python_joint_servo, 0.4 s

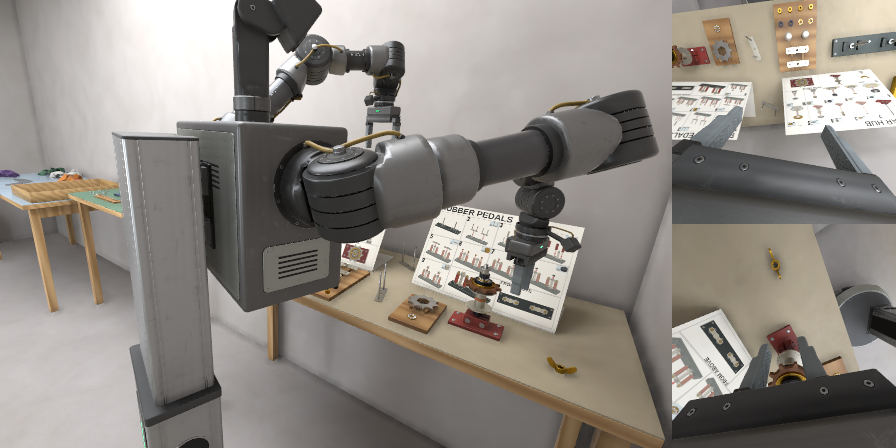R joints 108 30 -118 86 -72 17 51, 588 -286 156, 0 0 -100, -100 -7 0, 38. L joints 138 3 -144 58 -84 65 123, 592 226 453, 0 0 -100, 0 100 0, 110. Torso joints 775. Base. Camera -195 -588 488, 58 77 -27, 80 -59 5
right.servo_j([1.880, 0.517, -2.068, 1.496, -1.249, 0.291, 0.892])
right.gripper.move(0.038)
left.servo_j([2.416, 0.060, -2.517, 1.019, -1.467, 1.130, 2.149])
left.gripper.move(0.110)
torso.move(0.775)
base.move(0.000, 0.000, 0.000)

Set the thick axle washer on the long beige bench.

right.servo_j([1.970, 0.351, -2.065, 1.479, -1.254, 0.408, 1.129])
left.servo_j([2.413, 0.054, -2.521, 1.013, -1.466, 1.134, 2.148])
base.move(0.000, 0.000, -0.001)
